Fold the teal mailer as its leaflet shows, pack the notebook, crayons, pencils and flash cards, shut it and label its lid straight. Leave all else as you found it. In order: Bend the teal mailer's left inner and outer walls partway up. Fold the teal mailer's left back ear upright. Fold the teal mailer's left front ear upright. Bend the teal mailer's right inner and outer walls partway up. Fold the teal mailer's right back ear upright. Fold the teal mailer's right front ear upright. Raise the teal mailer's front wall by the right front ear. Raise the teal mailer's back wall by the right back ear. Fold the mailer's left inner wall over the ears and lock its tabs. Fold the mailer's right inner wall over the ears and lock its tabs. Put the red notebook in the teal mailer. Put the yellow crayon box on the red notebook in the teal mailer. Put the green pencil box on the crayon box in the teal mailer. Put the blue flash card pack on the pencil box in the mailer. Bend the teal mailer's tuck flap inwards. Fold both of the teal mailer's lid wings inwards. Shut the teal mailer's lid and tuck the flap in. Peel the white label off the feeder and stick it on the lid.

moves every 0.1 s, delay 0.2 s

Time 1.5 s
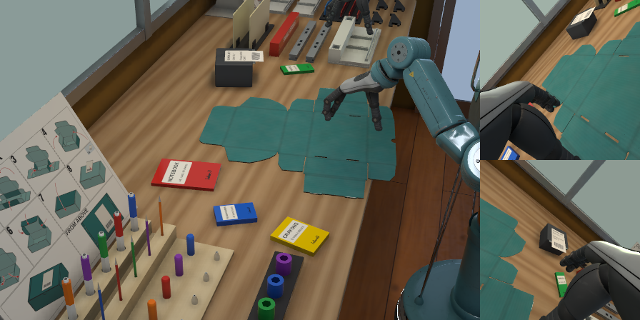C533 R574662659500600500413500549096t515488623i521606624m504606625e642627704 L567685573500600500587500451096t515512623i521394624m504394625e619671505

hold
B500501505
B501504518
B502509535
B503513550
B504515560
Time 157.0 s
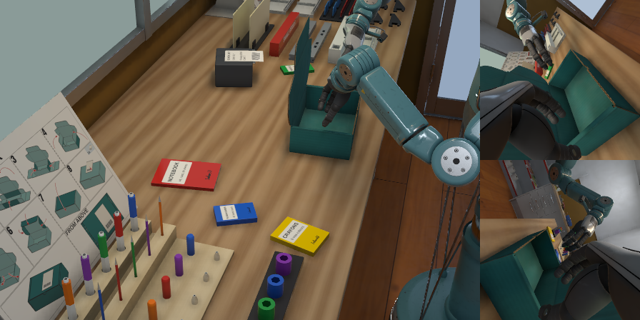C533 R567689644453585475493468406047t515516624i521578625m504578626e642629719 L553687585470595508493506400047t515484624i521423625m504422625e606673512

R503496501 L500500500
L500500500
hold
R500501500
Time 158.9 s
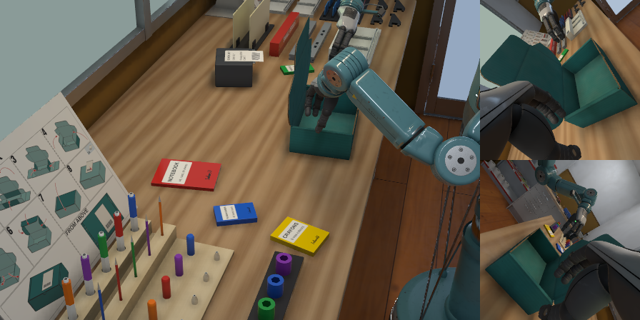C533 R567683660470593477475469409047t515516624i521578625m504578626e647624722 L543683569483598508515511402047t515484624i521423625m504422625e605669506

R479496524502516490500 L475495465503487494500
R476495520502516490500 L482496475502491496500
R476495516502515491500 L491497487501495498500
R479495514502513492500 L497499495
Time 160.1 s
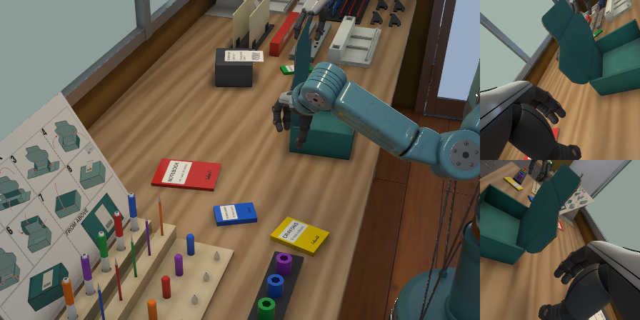C533 R552680681490599490430486430047t515516624i521578625m504578626e638614718 L529679548494599513542514410047t515484624i521423625m504422625e601662501

hold
hold
R501499499
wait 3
B500502497
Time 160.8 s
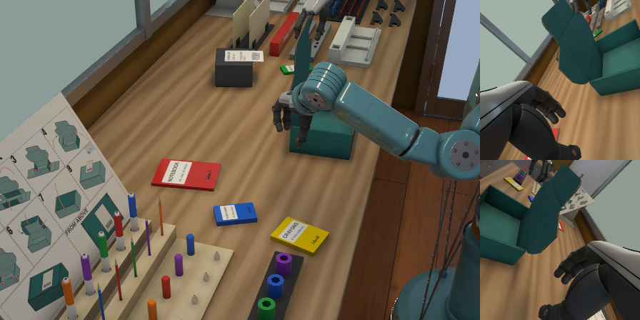C533 R552679681490599490430486430047t515516624i521578625m504578626e638614718 L529679548494599513542514410047t515484624i521423625m504422625e601662501

B499509490
B498518480
L500501498 B498528470
B497537460
B497544451
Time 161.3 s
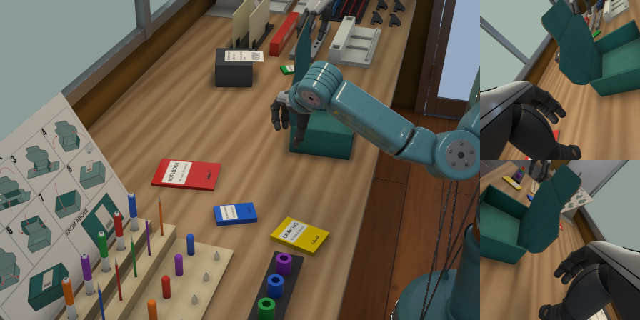C533 R554679681490599490428486432047t515516624i521578625m504578626e642614715 L527679549494599513539514409047t515484624i521423625m504422625e598662500

L500500499 B497551444
B497557437
B497562432
B497565428
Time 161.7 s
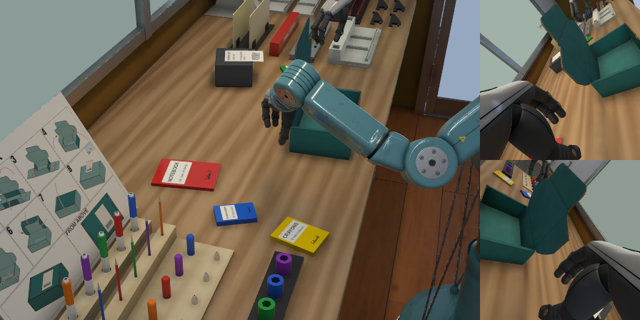C533 R566679679489599492419486443047t515516624i521578625m504578626e658614700 L520679553496599513526514404047t515484624i521423625m504422625e584662493

B497567426
B498567426
B498566427
B497564429
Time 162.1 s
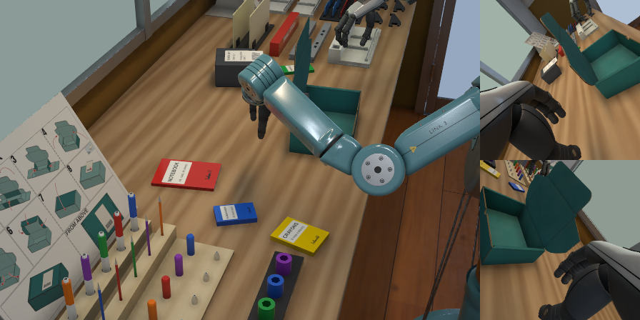C533 R584679673487599495408486462047t515516624i521578625m504578626e677614674 L511679560499599514504514401047t515484624i521423625m504422625e560662488

B497561433
B497556439
B497549445
B498542453
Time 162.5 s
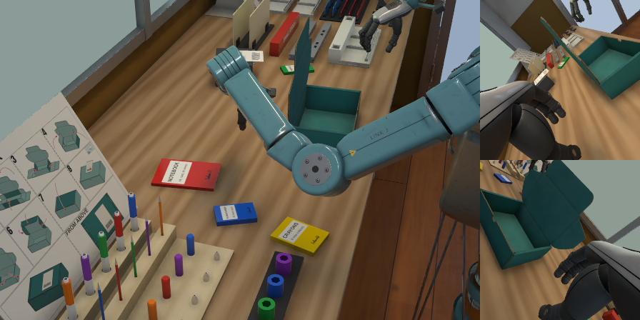C533 R599679663486599498402486483047t515516624i521578625m504578626e690614644 L503679569502599514483514403047t515484624i521423625m504422625e535662488

B498535461
B498526471
B498517481
B499507492
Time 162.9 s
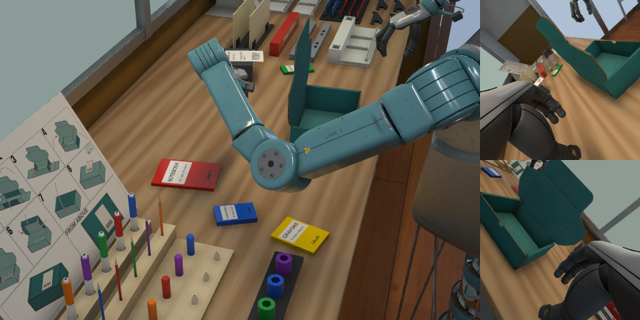C533 R608679655486599500401486498047t515516624i521578625m504578626e695614622 L499679576505599513468514406047t515484624i521423625m504422625e518662492

hold
hold
hold
hold
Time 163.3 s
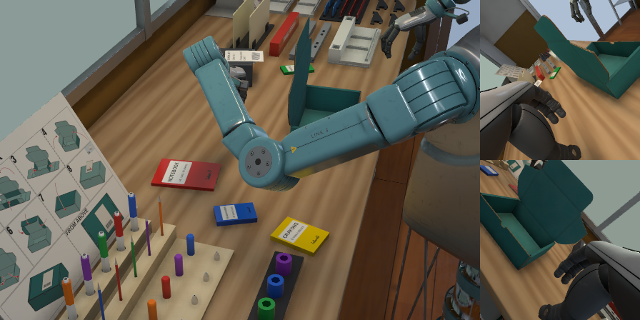C533 R610679653486599500401486501047t515516624i521578625m504578626e696614617 L498679578505599513465514407047t515484624i521423625m504422625e515662493

hold
hold
hold
Lt500504501i500494500m500498500
Lt500519501i500477498m500486500
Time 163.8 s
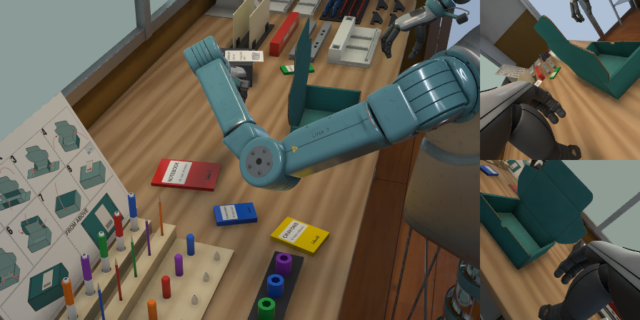C533 R610679653486599500401486501047t515516624i521578625m504578626e696614617 L498679578505599513465514407047t515484624i521423625m504422625e515662493

Lt500537494i500461490m500470495
Lt499541486i499462486m500461489
Lt499533483i500470485m500466487
Lt499518487i500483490
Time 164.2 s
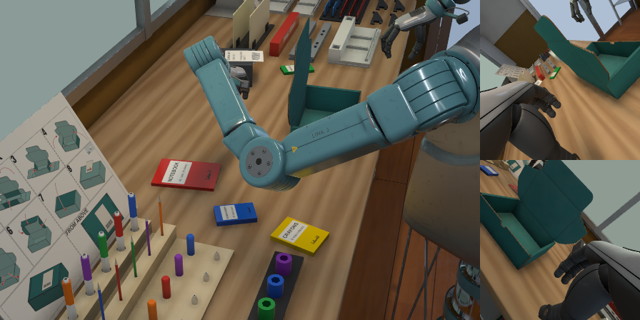C533 R610679653486599500401486501047t515516624i521578625m504578626e696614617 L498679578505599513465514407096t515510623i522393620m504401623e515662493

Lt501508492m500487492
Lt501503496
Lt501498501i500503502m500501501
R504499499500502501500 L495503496499499500500t500491508i500509507m501510508
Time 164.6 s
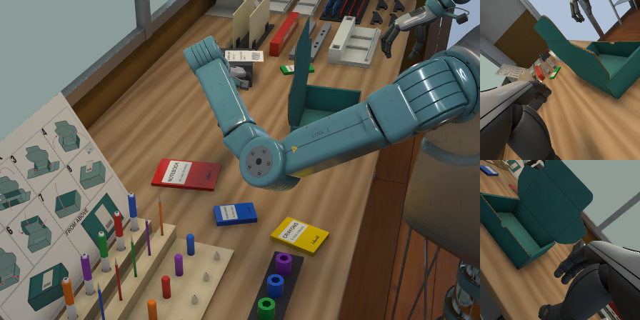C533 R610679653486599500401486501047t515516624i521578625m504578626e696614617 L498679578505599513465514407096t515535607i521371608m504372610e515662493

R508498496500504503500 L488506492499498500500t500489509i500512509m501511509
R511497494500505504500 L478512484498496501500t500495505i500502501m500500499
R512497494501506505500 L468517476497495501500t500504497i500500501m500501500
R509498496 L468517476496494501500t500501499i500503502m500502502
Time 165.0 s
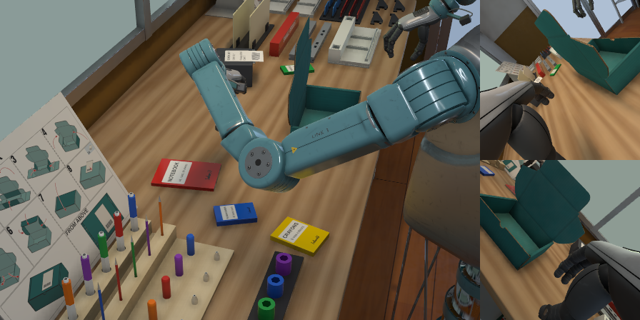C533 R612679652483599501402483505047t515516624i521578625m504578626e699614616 L495681575505599512467513407096t515527614i521380615m504380617e515662492

R504499498 L474513481497495501500i500504503m500504503
R501500500 L478512485498496501500t500497502i500504503m500503503
R501501500500501501500 L478512485498496501500t500497502
L475513482497496501500t500497502
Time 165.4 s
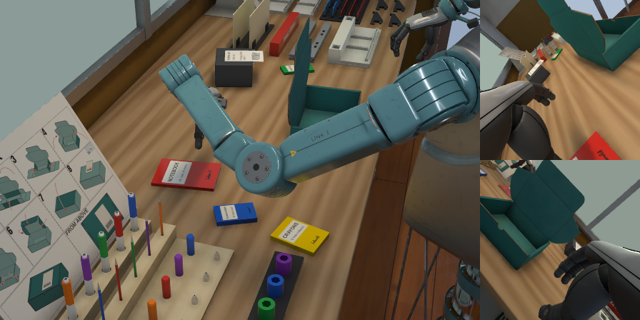C533 R615678651480598502403480509047t515516624i521578625m504578626e705614614 L482688566503600508474508404096t515528614i521381616m504381617e513661486

L472514480497495501500i500502501m500501500
L478511484497496501500t500493503i500507503m500504501
L488507491498498501500t500499501i500500499m499500500
L495503497i500498499m500499500
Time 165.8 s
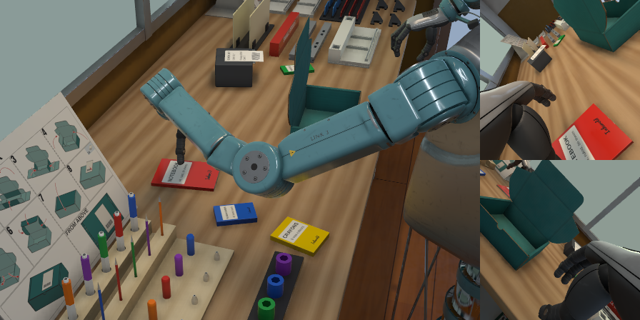C533 R615678651479598503403479510047t515516624i521578625m504578626e706614613 L471693558501600504480504402096t515524616i521383618m504382618e511660484

hold
hold
hold
L501505503
L501512507500499500500
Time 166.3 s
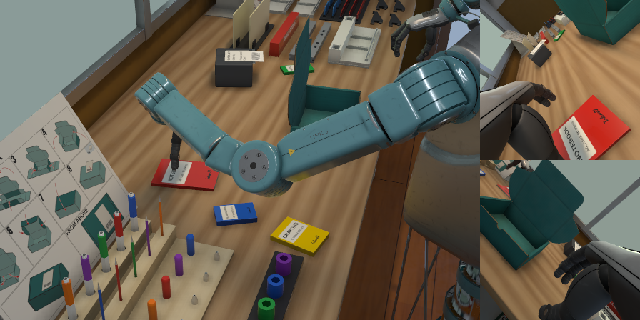C533 R615678651479598503403479510047t515516624i521578625m504578626e706614613 L469695557501600503481503402096t515523617i521382617m504382619e511659483

L501521511500498500500
L501528514500497500500
L501529514
L501526511500499500500
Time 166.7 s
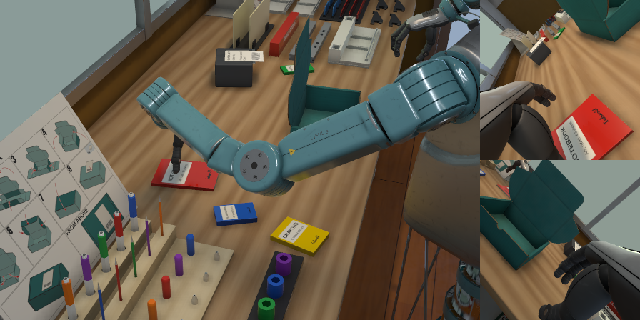C533 R615678651479598503403479510047t515516624i521578625m504578626e706614613 L469700559501600503483503402096t515523617i521382617m504382619e512660486

L500520506500499501500
L500516502
L500515500
L500513499
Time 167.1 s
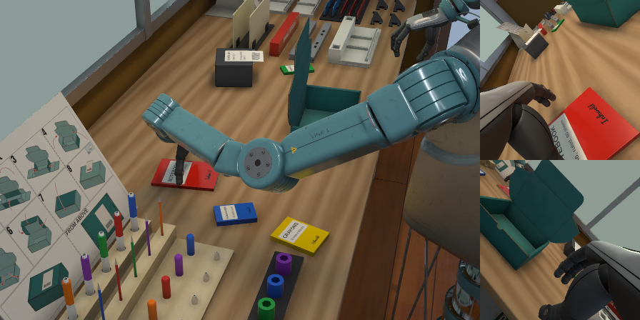C533 R615678651479598503403479510047t515516624i521578625m504578626e706614613 L470711564500600503485503401096t515523617i521382617m504382619e514662491

R500500500 L500508500
hold
hold
hold
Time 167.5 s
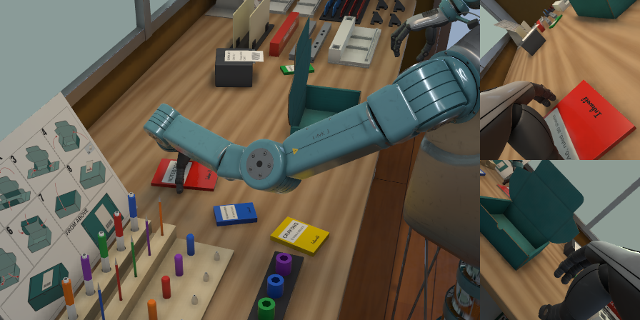C533 R615678651479598503403479510047t515516624i521578625m504578626e706614613 L470716564500600503485503401096t515523617i521382617m504382619e515663492

Lt500495503i500506504m500505504
hold
Li500506503m500506503
Li500507504m500507503
Lm500506503
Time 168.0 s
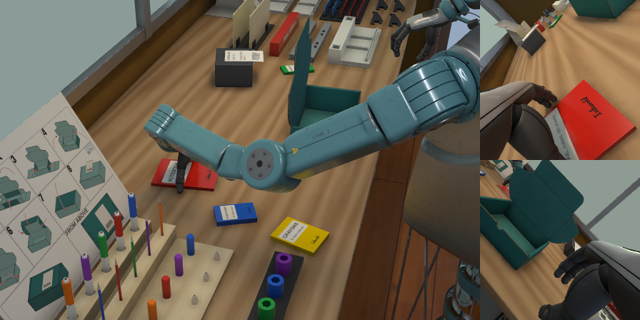C533 R615678651479598503403479510047t515516624i521578625m504578626e706614613 L470716564500600503485503401096t515520619i521386620m504386621e515663492

Lt500497502i500506503m500505503
Lt500494503i500507502m500506501
Lt500493503m500507501
Lt500492503i500499500
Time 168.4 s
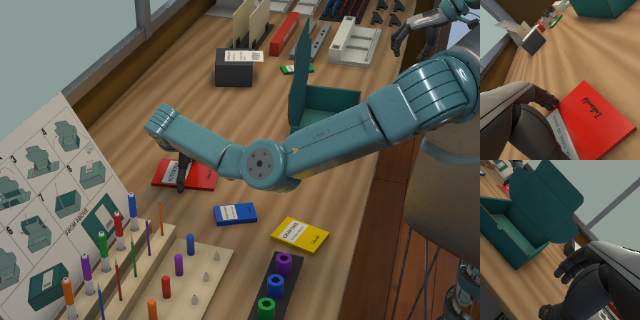C533 R615678651479598503403479510047t515516624i521578625m504578626e706614613 L470716564500600503485503401096t515518620i521393624m504391624e515663492

Lt500497501i500497499
Lm500506501
Lt500497501m500501500
Lt500490503i500504501m500503500
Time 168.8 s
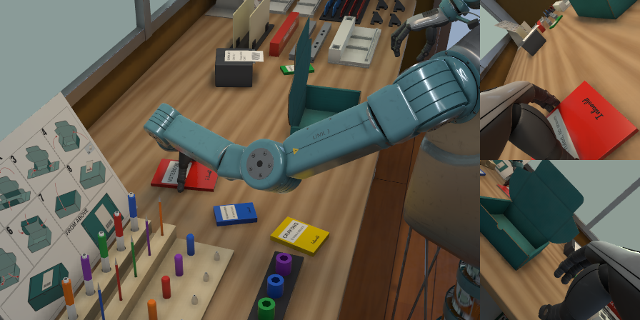C533 R615678651479598503403479510047t515516624i521578625m504578626e706614613 L470715564500600503485503401096t515515622i521394624m504395625e515663492

Lt500482505i500509503m500506501
Lt501479505i499511503m500508501
Lm500508501
Lt501479504i499512503m500509501
Li500511503
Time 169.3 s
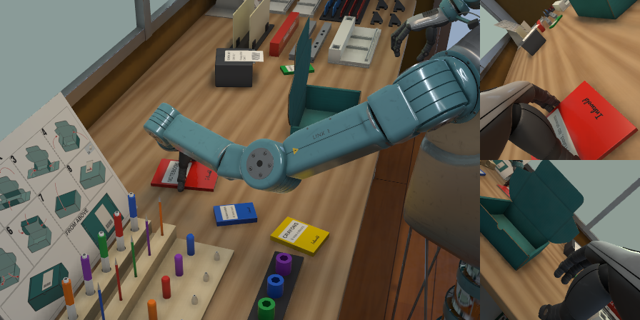C533 R615678651479598503403479510047t515516624i521578625m504578626e706614613 L470715564500600503485503401096t515512623i521396625m504396625e515663492

hold
hold
L501499500
L500495500
L500485500
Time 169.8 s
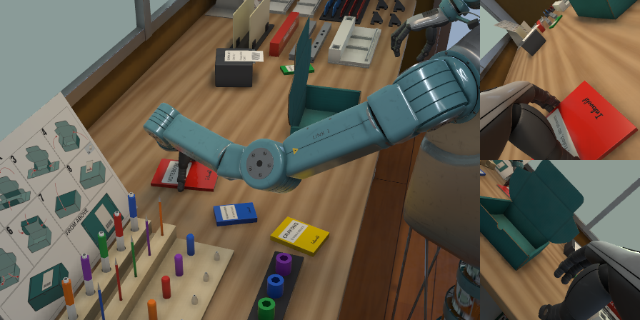C533 R615678651479598503403479510047t515516624i521578625m504578626e706614613 L470715564500600503485503401096t515511623i521396625m504396625e515663492

L500474501
L500465500
L501458500
L507454500500498500500
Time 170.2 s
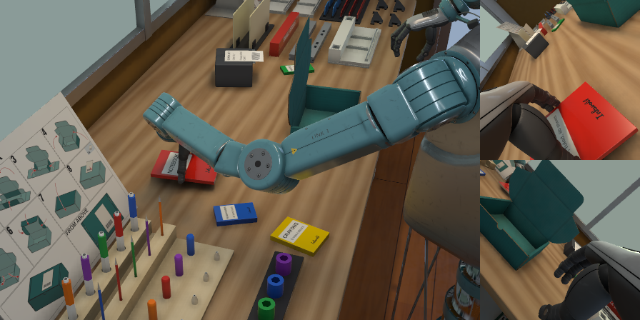C533 R615678651479598503403479510047t515516624i521578625m504578626e706614613 L470708564500600503485503401096t515511623i521396625m504396625e514662490

L515452499500495500500t499481504m500510501
L526454498501493500500
L533458497501491500500
L530466497501492500500
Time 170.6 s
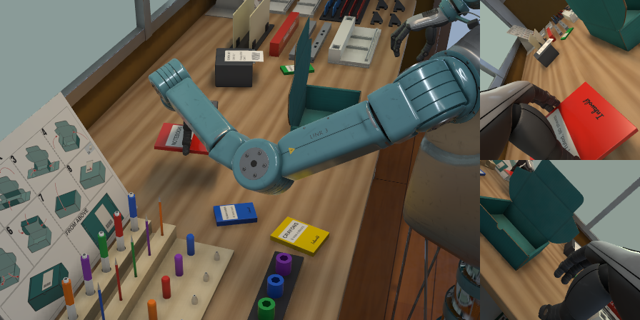C533 R615678651479598503403479510047t515516624i521578625m504578626e706614613 L474688564499600503490503401096t515511623i521396625m504396625e512660486

L523474498500494499500
L520478499500495499500
L519478499501494500500
L520479499501494500500
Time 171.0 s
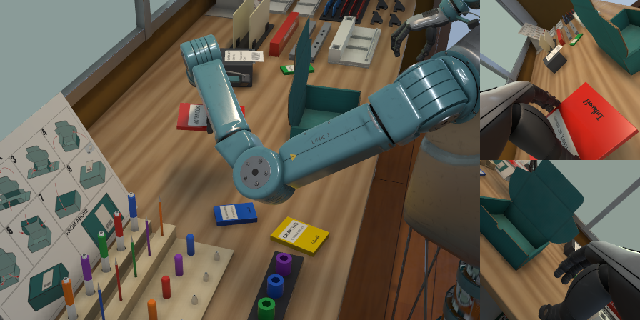C533 R615678651479598503403479510047t515516624i521578625m504578626e706614613 L486674562499600504501504400096t515512623i521396625m504396625e512660480

L520479499500495500500
L519478499500495500500
L521478498500494500500
L529476497500492501500
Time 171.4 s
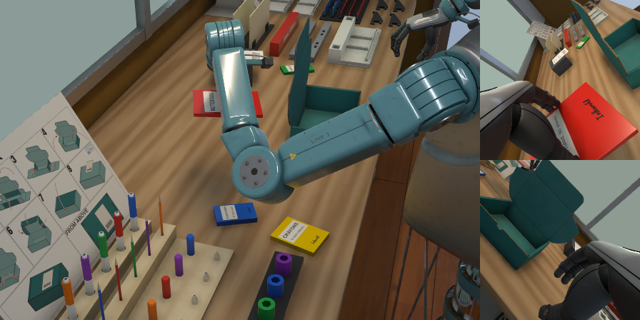C533 R615678651479598503403479510047t515516624i521578625m504578626e706614613 L494665562498600504509504401096t515512623i521396625m504396625e511660480

L538477497501490502500
L545491498501488505500e501500506
L547507498501486507500e499498501
L540514498501488507500e497496500
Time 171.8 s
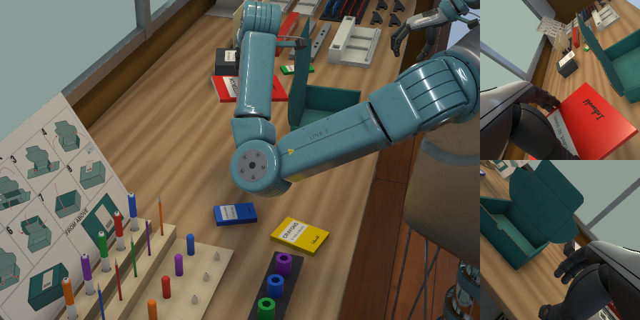C533 R615678651479598503403479510047t515516624i521578625m504578626e706614613 L508656561494600505522506403096t514512623i521396625m504396625e510658483

L531514498501491506500e500500505
L526514499500492505500e503502510
L526514499500493505500e503502513
L527514499500493505500e505506517
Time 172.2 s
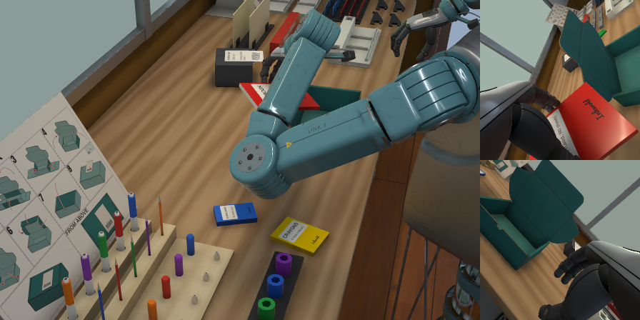C533 R615678651479598503403479510047t515516624i521578625m504578626e706615613 L524661560483598504538511408096t514512623i521396625m504396625e510658484

R500500500 L527514499501493504500e508506521
L525512500501494504500e497487521
L523511501500494504500e484460523
L521511500500494504500e481442529
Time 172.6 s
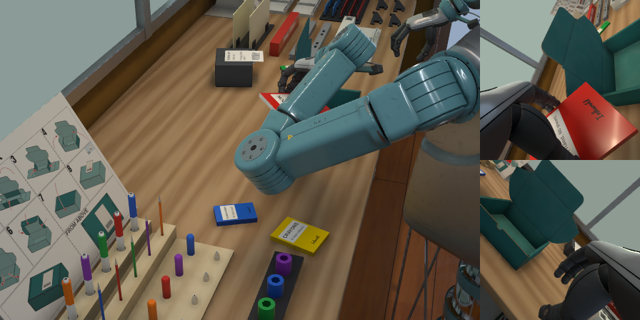C533 R615678651479598503403479510047t515516624i521578625m504578626e706614613 L535667560475597503546515413096t514512623i521396625m504396625e513660491

L521511499500494503500e488435535
L520512497500494503500e499433542
L519511498500494503500e512438546
L519511498499493503500e523448548
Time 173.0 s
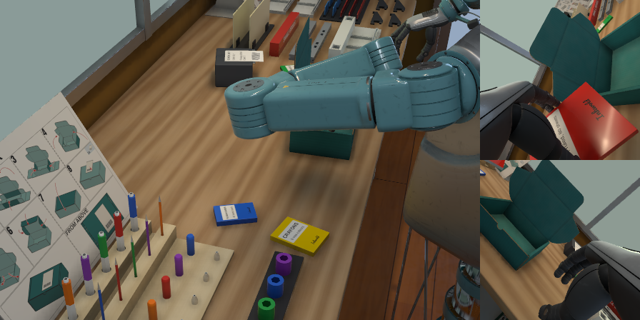C533 R615678651479598503403479510047t515516624i521578625m504578626e706614613 L544672560469595502553519417096t514512623i521396625m504396625e507639503

L520512502500492503500e534460550
L524516511501488503500e543476552
L524518524502485501500t501481504i499511503e543492545
L517515538504485496500e531503528
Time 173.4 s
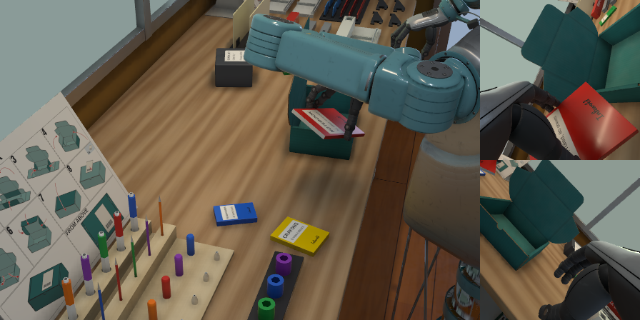C533 R615678651479598503403479510047t515516624i521578625m504578626e706615613 L552678560463593498560522423096t514512623i521396625m504396625e515616524

L508513547504485491500e517510514
L502511553505485489500e513513510
L500511555505485489500e512515509
L500511555506485489500e516515511
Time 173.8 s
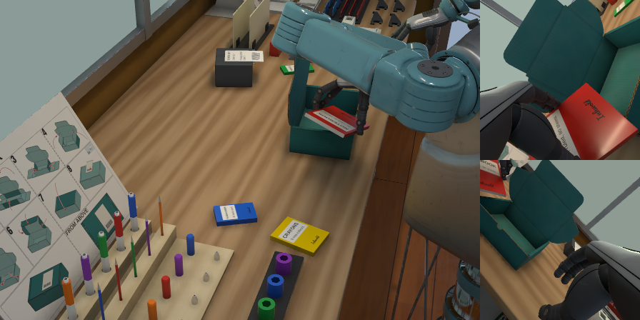C533 R615678651479598503403479510047t515516624i521578625m504578626e706614613 L558684577471595494578520441096t515512623i521397625m504397625e529616537

L500510554506485490500
L500510554506486490500
L500509550505488490500e526525511
L500508539505490492500e524526509
